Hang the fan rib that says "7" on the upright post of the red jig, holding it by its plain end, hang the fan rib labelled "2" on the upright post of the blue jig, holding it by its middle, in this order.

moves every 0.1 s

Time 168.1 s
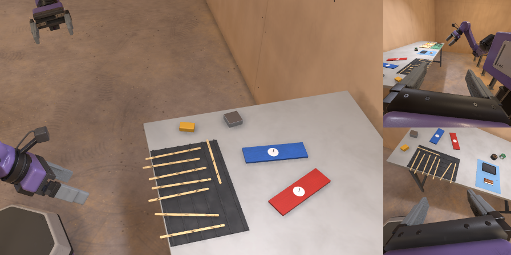C546 R437693387566573518555469422094e353716348 L395685521531507405405511470094e300651584

R500500500500500500460
R504504501501502500460
R510510504502504499460
R519518507504507498460
R527526510505510497500
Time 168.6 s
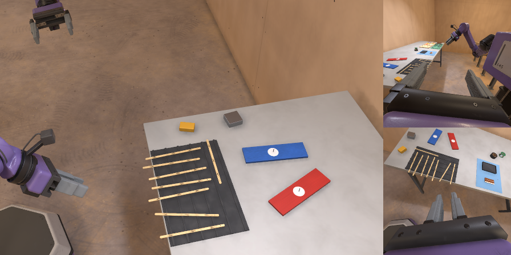C546 R441696388567572516551471419021e354717349 L395685521531507405405511470094e300651584

R535532513507513497500
R540538516508515496500
R544542519510516495500e507510507
R546545521511517494500e507503503
R546547522511517494500e510498499
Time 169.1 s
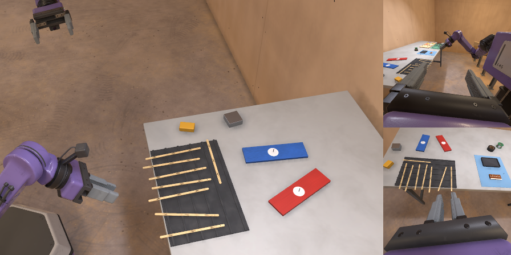C546 R457711394573567510532479408021e356721352 L395685521531507405405511470094e300651584

R546548522512517493500e514494498
R545549523512517493500e519499502
R544549524513517492500e524499503
R540548523512516492500e525502506
R535546521511514493500e525503508
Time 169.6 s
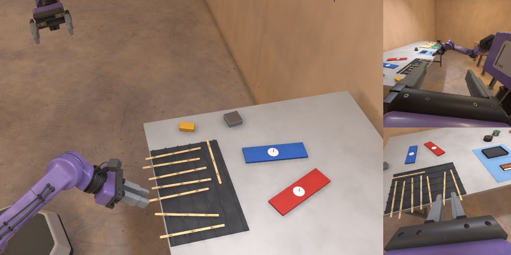C546 R474730403580560502509492401021e364719352 L395685521531507405405511470094e300651584

R527542517509512494500e520502507
R518538513507509496500e513503506
R509532508505505497500e505505505
R502525504
R499516502501501499500
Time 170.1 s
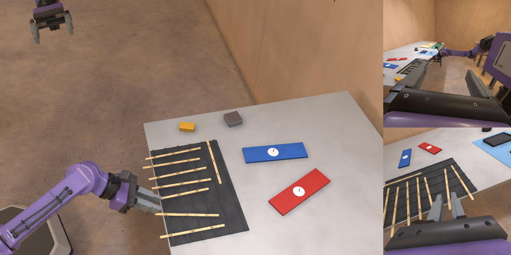C546 R480743407583556499499500400021e369721355 L395685521531507405405511470094e300651584

hold
hold
hold
R500501500
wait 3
R504506499500500500494
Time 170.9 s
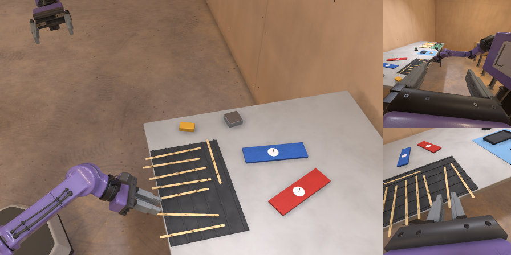C546 R479745407583556499498500400021e369722355 L395685521531507405405511470094e300651584

R507512499
R509517499
R509517499e505501503
R506516499e505497500
R504512499e505493497
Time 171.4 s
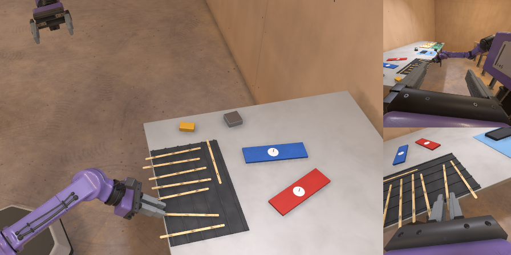C546 R482750407583556498498500400015e370722356 L395685521531507405405511470094e300651584

R501508500e503494497
hold
R500502500
hold
hold
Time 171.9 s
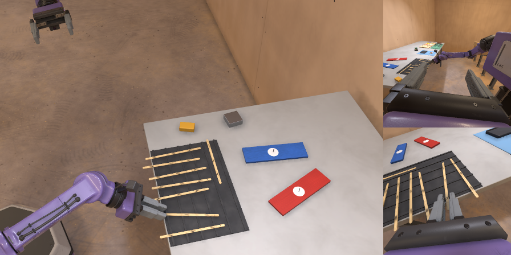C546 R483752407583556499498500400015e371721355 L395685521531507405405511470094e300651584

hold
R500500500500500500485
hold
hold
hold
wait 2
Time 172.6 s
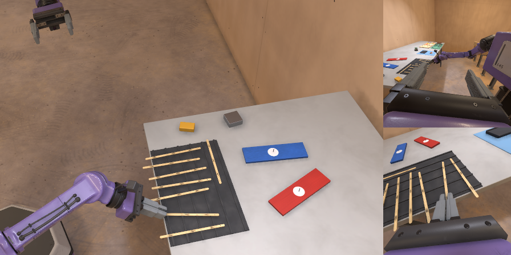C546 R483752407583556499498500400006e371721355 L395685521531507405405511470094e300651584

R500490500
R500480500
R500468500
R500460500
R500456500
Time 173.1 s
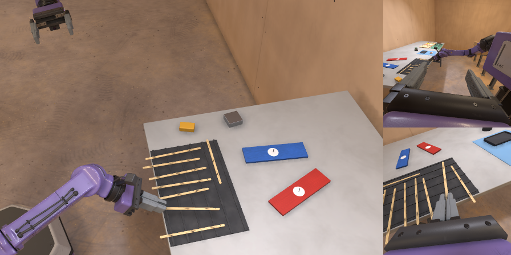C546 R483743406583556499498500400006e372717353 L395685521531507405405511470094e300651584

R500457500
R500462500e508488496
R500469501
R500480500
R500489500
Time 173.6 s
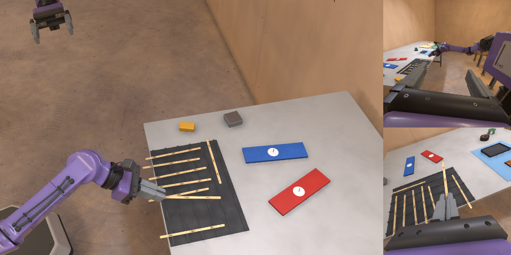C546 R483730406583556499498500400006e375712352 L395685521531507405405511470094e300651584

hold
hold
hold
B501500499
B508500493
B520500481
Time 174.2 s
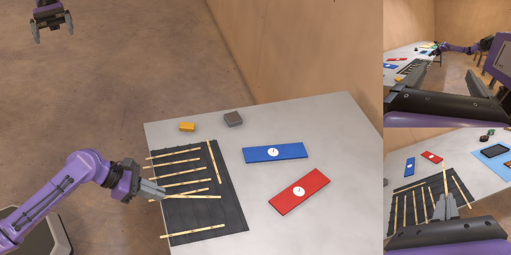C546 R483729406583555498498500400006e376712352 L396684521530507405405511471094e302651585

B535499468
R504503500 B548498456
L506502500 B557497449
R502502499 B561497445
B562497445
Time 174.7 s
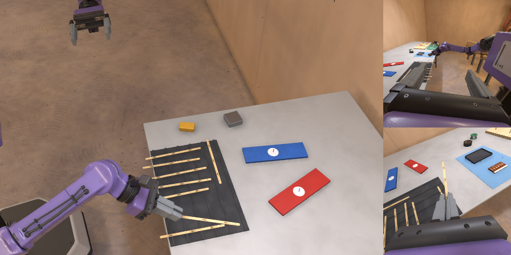C546 R496730389582556485482500402006e381712352 L428685517515507401402511486094e345651594

B558497448
B551498454
B540499465
L497499500 B527499477
B512500489
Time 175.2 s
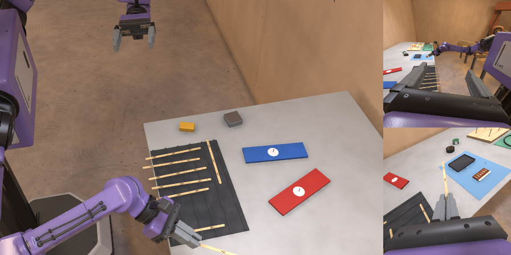C546 R506730372578556473468500405006e386712353 L458685508500507400401510501094e387651597

R497497501 L495498501
hold
hold
hold
hold
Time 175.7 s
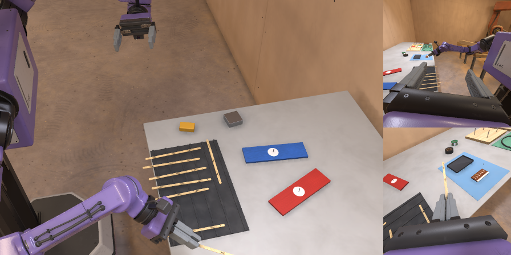C546 R505730372579556473467500406006e386712353 L458685508500507400401511501094e388651597

hold
hold
R506500505500496500500e504492496
R514503509500492500500e508482492
R524506515500487500500e516470488
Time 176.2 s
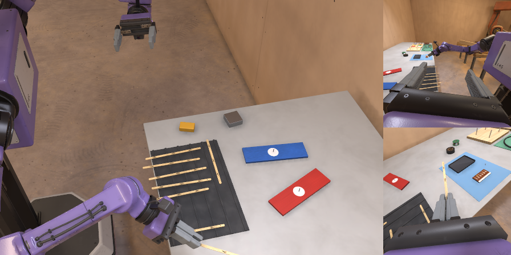C546 R507730373579556475470500405006e387710352 L458684508500507400401511501094e388651597

R530507520500482500500e523459487
R536508526500478500500e532444487
R540509529500475500500e543424491
R541509528500474500500e552404500
R541508527500474501500e559402514
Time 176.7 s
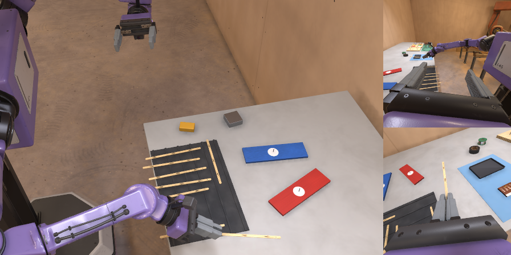C546 R520733382583555497497499400006e400687347 L458684508500507400401511501094e388651597

R541508527500474501500e560417526
R542510531500473502500
R543510534500472501500
R543510535501472501500
R542510534501473500500
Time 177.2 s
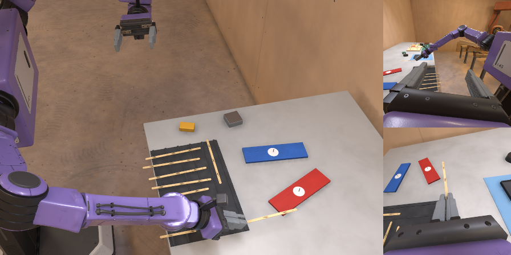C546 R536737392579557525531499405006e424662361 L458685508500507400401511501094e388651597

R540510533500474500500
R536513530500477500500
R530516527500480500500
R522519520500486500500
R513519513
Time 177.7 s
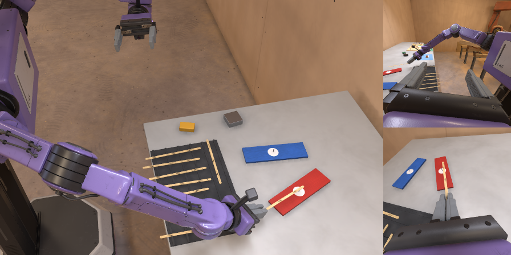C546 R550742403568557546557499418006e442665379 L458685508500507400401511501094e388651597

R507516507
R502511503
R501506501
hold
hold
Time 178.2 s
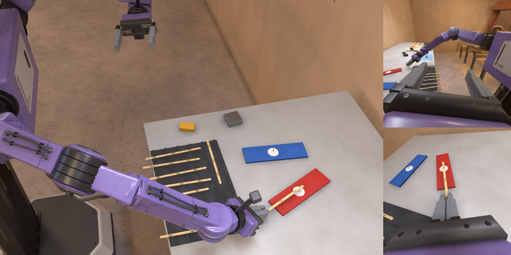C546 R552746405567557548559499420006e444670381 L458685508500507400401511501094e388651597

hold
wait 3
R500502502
R500504503
R500505503
R500505502
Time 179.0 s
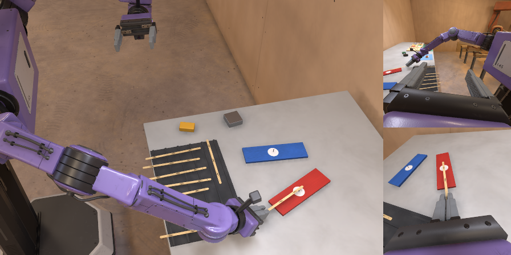C546 R552747405567557548559499420006e445670382 L458685508500507400401511501094e388651597

hold
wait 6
R499501500
R499502500500500501500
R500504500499500501500
R500505500499499502500
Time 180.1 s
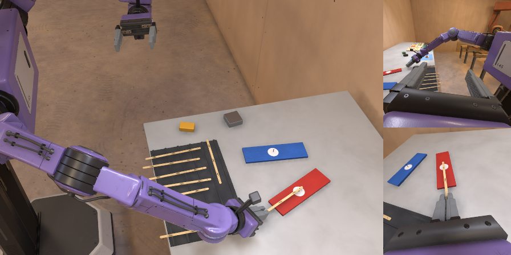C546 R552749405566557548559499420006e445671382 L458685508500507400401511501094e388651597

R500506500
R500505500499500501500
hold
hold
hold
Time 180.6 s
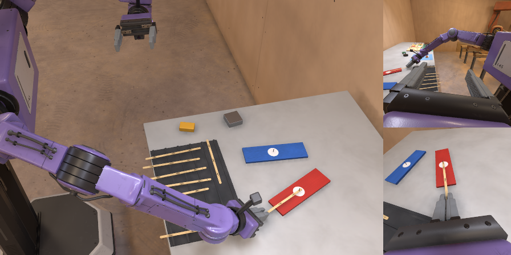C546 R552750405566558548560499420006e446672383 L458685508500507400401511501094e388651597

hold
R500500500500500500515
hold
hold
hold
R499498500
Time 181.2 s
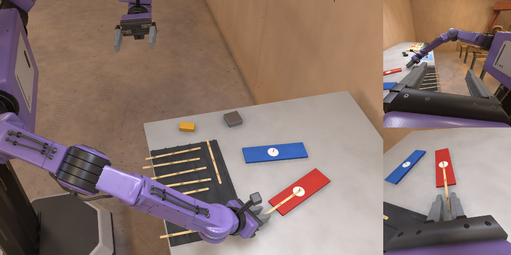C546 R552750405566558548560499420021e446672383 L458685508500507400401511501094e388651597

R497489498
R493479497
R485469500500502500500
R474465508500503500500
R462471521501506500500
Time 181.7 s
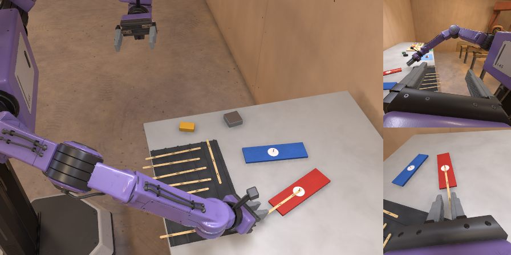C546 R548743405566558547558498419021e442664379 L458685508500507400401511501094e388651597

R452481534501509500500
R445492544501510501500
R441497550500511501500
R440498551500510501500
R441497550500511500500
